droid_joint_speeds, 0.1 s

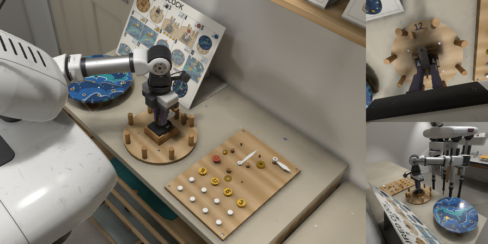R joints -83 98 79 121 77 95 140, 614 152 68, -1 0 -100, 2 -100 0, 19. Torso joints 586. Base. Camera 17 -582 1020, 48 51 -72, 74 -67 2

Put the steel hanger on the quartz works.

[0.00, -0.04, 0.07, -0.01, 0.07, -0.03, 0.02, 0.92, 0.000, 0.000, 0.000, 0.00]
